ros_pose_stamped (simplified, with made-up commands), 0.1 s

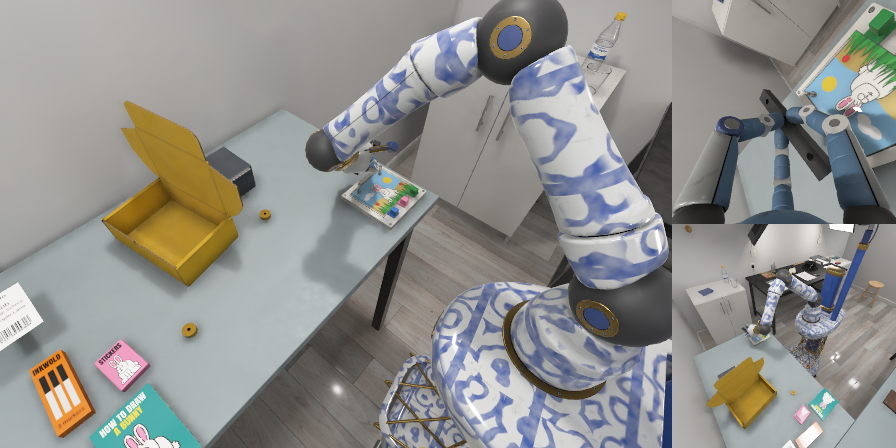R 548 -237 96, 6 -79 -61, 1 61 -79, 10, tips 0 -9 142, 14 4 145, -15 5 145. Base. Camera 256 358 651, 33 -53 -78, -84 -55 2
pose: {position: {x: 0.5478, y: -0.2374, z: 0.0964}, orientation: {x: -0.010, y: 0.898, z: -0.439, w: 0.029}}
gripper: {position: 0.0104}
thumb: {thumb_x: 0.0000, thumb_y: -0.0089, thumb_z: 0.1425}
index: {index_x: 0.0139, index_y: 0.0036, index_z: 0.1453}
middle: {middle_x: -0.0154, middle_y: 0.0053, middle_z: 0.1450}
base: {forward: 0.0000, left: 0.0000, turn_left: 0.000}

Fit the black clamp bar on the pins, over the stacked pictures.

pose: {position: {x: 0.5261, y: -0.2285, z: 0.0881}, orientation: {x: 0.067, y: 0.897, z: -0.437, w: -0.012}}
gripper: {position: 0.0000}
thumb: {thumb_x: 0.0000, thumb_y: -0.0088, thumb_z: 0.1424}
index: {index_x: 0.0040, index_y: 0.0023, index_z: 0.1410}
middle: {middle_x: -0.0058, middle_y: 0.0033, middle_z: 0.1408}
base: {forward: -0.0002, left: -0.0002, turn_left: 0.000}
